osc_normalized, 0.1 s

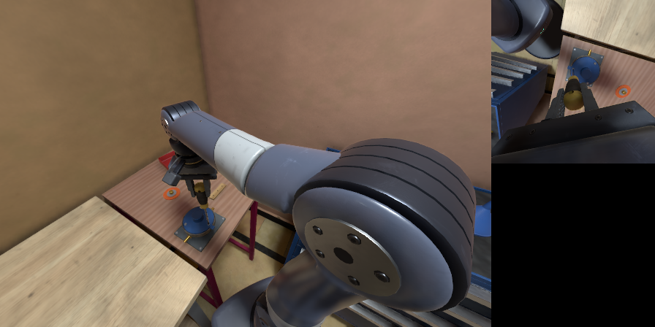R 372 112 232, 1 0 -100, 35 94 1, 31. Base. Camera 19 121 612, 71 -30 -64, -39 -92 0

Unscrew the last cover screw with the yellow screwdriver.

[0.000, 0.000, 0.000, 0.000, 0.000, 0.000, 0.62, 0.000, 0.000, 0.000]
